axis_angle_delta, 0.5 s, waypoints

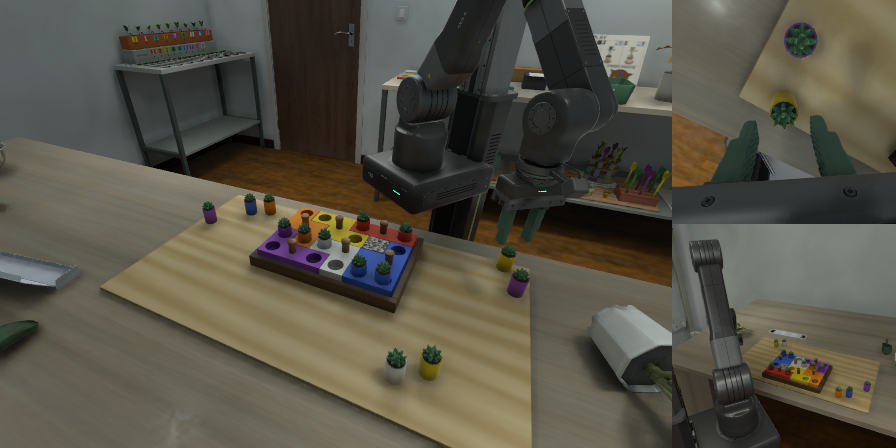R 166 407 88, 0 0 -100, 95 -31 0, 44. Base. Camera 715 707 454, -40 -74 -54, -88 48 0

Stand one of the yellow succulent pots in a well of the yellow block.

position: 0.0 0.1 -4.8; rotation: -0.28 0.94 0.22 0.1
base: 0.0 0.0 0.0
